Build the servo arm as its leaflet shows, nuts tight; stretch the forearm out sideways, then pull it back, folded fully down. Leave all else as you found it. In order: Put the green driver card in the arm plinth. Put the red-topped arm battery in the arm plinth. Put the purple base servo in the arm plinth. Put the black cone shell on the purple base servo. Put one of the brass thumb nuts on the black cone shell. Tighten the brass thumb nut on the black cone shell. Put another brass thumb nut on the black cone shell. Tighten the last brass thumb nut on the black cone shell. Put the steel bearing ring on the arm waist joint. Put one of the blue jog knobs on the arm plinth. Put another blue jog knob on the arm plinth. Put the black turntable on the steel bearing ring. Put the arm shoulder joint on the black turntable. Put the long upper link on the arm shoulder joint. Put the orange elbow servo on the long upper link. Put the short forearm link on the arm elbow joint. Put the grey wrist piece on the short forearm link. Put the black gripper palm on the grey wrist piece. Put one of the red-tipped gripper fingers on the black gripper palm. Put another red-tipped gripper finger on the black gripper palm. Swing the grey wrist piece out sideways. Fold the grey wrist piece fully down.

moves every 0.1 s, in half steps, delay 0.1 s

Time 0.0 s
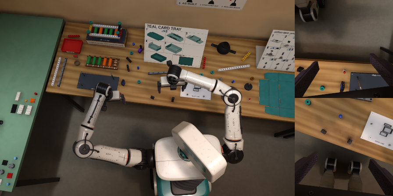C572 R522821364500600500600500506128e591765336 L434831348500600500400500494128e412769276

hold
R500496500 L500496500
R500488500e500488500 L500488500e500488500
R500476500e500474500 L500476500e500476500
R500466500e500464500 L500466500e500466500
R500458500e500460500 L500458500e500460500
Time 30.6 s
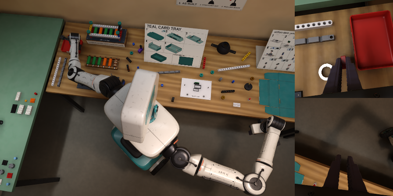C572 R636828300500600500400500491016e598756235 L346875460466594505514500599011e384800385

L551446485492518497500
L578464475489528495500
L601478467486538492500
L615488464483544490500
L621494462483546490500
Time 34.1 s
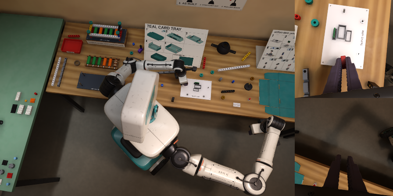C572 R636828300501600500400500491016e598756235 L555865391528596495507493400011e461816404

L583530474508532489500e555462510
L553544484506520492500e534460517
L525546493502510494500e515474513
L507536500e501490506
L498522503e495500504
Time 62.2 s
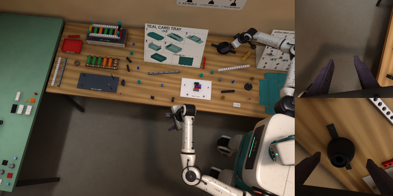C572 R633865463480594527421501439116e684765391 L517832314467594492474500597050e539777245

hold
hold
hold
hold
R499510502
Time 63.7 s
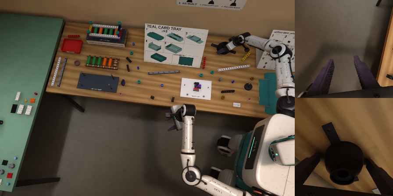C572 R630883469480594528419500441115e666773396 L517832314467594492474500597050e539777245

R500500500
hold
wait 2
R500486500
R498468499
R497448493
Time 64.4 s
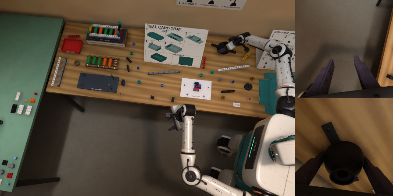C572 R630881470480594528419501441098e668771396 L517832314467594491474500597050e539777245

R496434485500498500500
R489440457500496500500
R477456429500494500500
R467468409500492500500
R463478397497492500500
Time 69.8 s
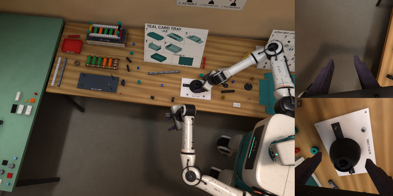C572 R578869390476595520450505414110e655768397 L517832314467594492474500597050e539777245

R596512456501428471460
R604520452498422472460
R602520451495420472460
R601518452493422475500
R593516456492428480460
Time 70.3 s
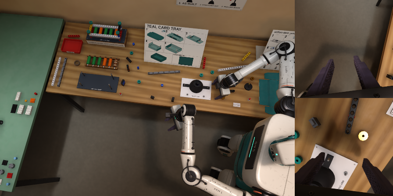C572 R604872377491599507520509402084e669767396 L517832314467594492474500597050e539777245

R569512469493446485468
R544508480494466491500
R520504490496482495500
hold
R500500500
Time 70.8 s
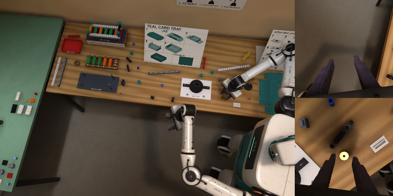C572 R618874371499600501555501417042e677767394 L517832314467594492474500597050e539777245

hold
hold
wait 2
R500510500
R500522500
R500534500
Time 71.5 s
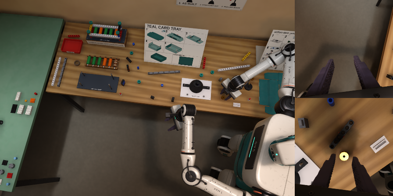C572 R618876371500600500555501416042e677767394 L517832314467594492474500597050e539777245

R500540500
R500530500
R500516500500500500472
hold
R500502500
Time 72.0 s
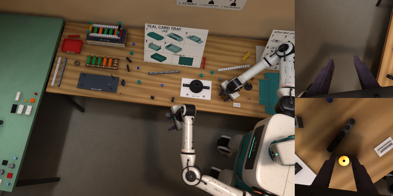C572 R618883371500600500555500416042e671769395 L517832314467594492474500597050e539777245

R500500500
hold
hold
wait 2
R499486502500498500500
R496468502500494500500
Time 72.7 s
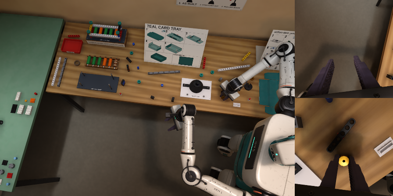C572 R618884371500600500555500416023e671769396 L517832314467594492474500597050e539777245

R486444509500480500500
R474424518498462499500
R464412526500444497500
R458410531501430498500
R453432535500424500500
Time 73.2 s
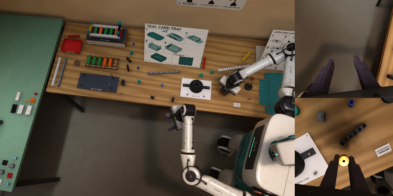C572 R613867375500600500576500435023e677766394 L517832314467594491474500597050e539777245

R449464537498420499500
R446512540500416500500
R446554540500416500500
R453574535502426501500
R463574527502442501500
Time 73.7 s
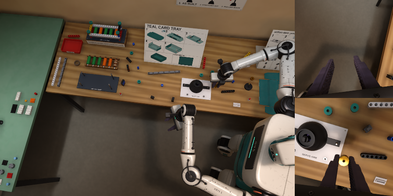C572 R599863385501600499600499507023e667766397 L517832314467594492474500597050e539777245

R478556516502464501500
R493536507502484501500
R499518502502494501500
hold
R500500500
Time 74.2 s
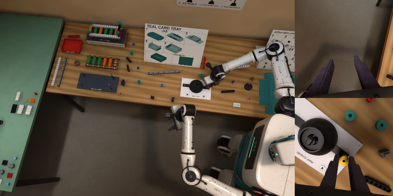C572 R594876389500600500593499537023e657770397 L517832314467594492474500597050e539777245

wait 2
R500502500
R499506502e494494501
R500510500
R500510500
R502512501
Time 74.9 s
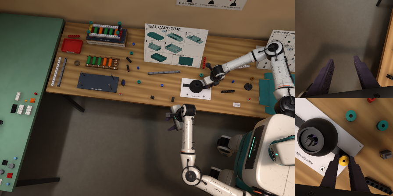C572 R593877389500600500593500537023e656769397 L517832314467594491474500597050e539777245

R502512501
R500510500
R500508500
hold
hold
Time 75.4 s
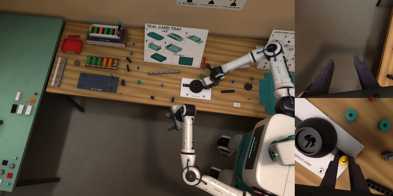C572 R594880390500600500593500537023e655770397 L517832313467594492474500597050e539777245

R500502500500546500500
R500502500500592500500
R500502500500608500500
R500502500500608500500
R500502500500608500500e500500500
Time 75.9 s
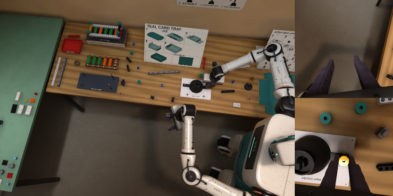C572 R594880390500600500596500473023e655771397 L517832314467594492474500597050e539777245

R500502500502610501500
R500502500500610500500
R500502500500608500500
R500502500502608501500
R500502500500608500500e500500500
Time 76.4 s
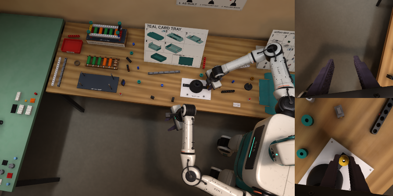C572 R594880390500600500525500403023e656772397 L517832313467594492474500597050e539777245

R500502500500608500500
R500502500502608501500
R500502500500608500500
R500502500500608500500e500500500
R500502500500608500500
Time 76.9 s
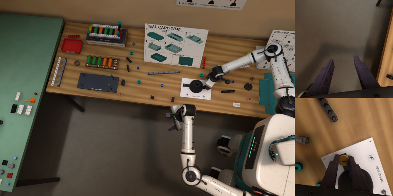C572 R593880390500600500429500430023e657773397 L517832314467594492474500597050e539777245

R500502500500608500500
R500502500500608500500
R500502500500606500500
R500502500501606498500e497500500
R500504500500600500510
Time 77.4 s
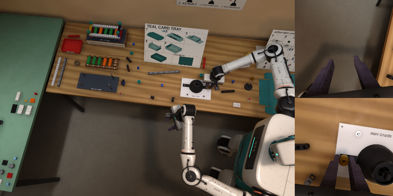C572 R594880390500600500403500525023e657773397 L517832313467594492474500597050e539777245

R500504500500562500509
R500504500501522498500
hold
R500500500500490500500
R500498500500450500500
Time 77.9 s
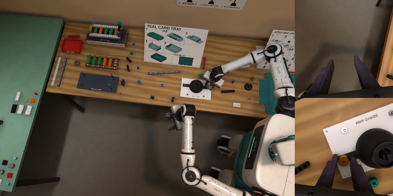C572 R594881390500600500419500559032e657774397 L517832314467594491474500597050e539777245

R500498500500408500500
R500500500500390500500
R500500500500386500500e494492501
R500500500500386500500
R500500500500386500500
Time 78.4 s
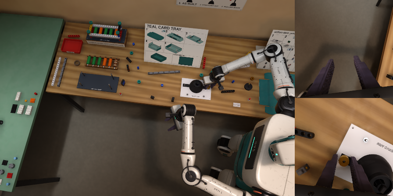C572 R593880390500600501408500462032e656772397 L517832314467594492474500597050e539777245

R500502500498386499500
R500500500498388499500
R500500500500388500500
R500500500500386500500e494492501
R500500500500386500500
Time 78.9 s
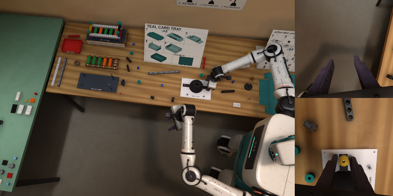C572 R594881390500600500491500400032e656772397 L517832314467594491474500597050e539777245

R499500502499386502500
R502500501498386499500
R500500500498386499500
R498500499500386500500
R500500500500388500500e494494501
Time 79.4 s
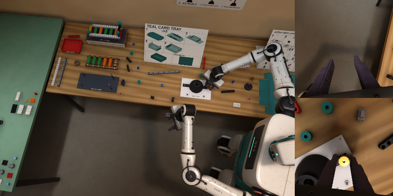C572 R593880390500600500578500438032e656772397 L517832314467594492474500597050e539777245

R500500500500388500500
R500500500500386500500
R500500500500386500500
R500500500500386500500
R500500500500386500500e494492501
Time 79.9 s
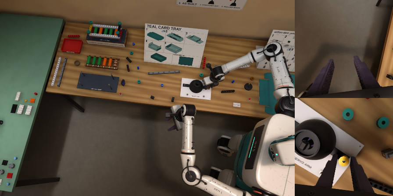C572 R594880390500600500586500551032e655771397 L517832314467594492474500597050e539777245

R500500500500394500481
R500498500500434500500
hold
R500500500
R500500500501500498500
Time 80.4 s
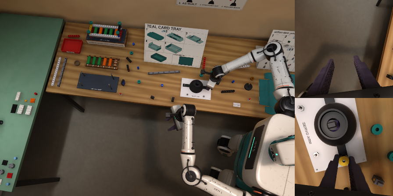C572 R594880390500600500550500586023e655770397 L517832314467594492474500597050e539777245

hold
hold
R500500500500500500500
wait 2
R500500500500548500500
R500502500500598500500
R500502500500612500500
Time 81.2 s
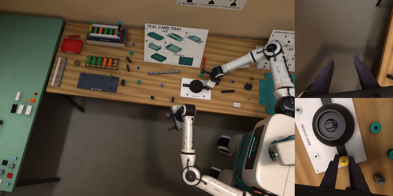C572 R594880390500600500563500578023e655770397 L517832314467594492474500597050e539777245

R500502500500612500500e500500500
R500502500500614500500
R500502500500614500500
R500502500500614500500
R500502500500614500500
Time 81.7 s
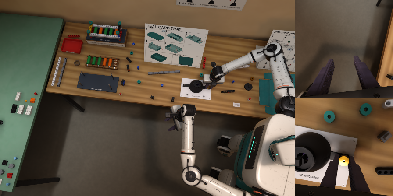C572 R593880390500600500598500481023e655771397 L517832314467594492474500597050e539777245

R500502500500614500500e500500500
R500502500500614500500
R500502500500614500500
R500502500500614500500
R500502500500614500500e500500500
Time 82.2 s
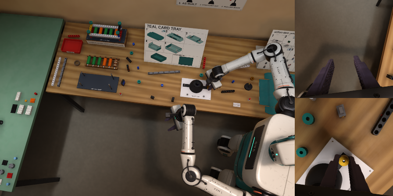C572 R593880390500600500528500404023e656772397 L517832314467594492474500597050e539777245

R500502500500614500500
R500502500500614500500
R500502500500614500500
R500502500500614500500
R500502500500614500500e497498500
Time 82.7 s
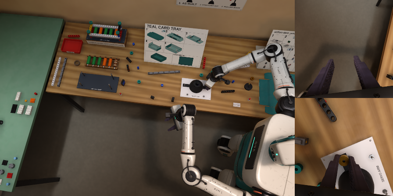C572 R593880390500600500420500440023e657773397 L517832314467594492474500597050e539777245

R500502500500614500500
R500502500500614500500
R500502500500614500500
R500502500500606500510
R500502500500564500509
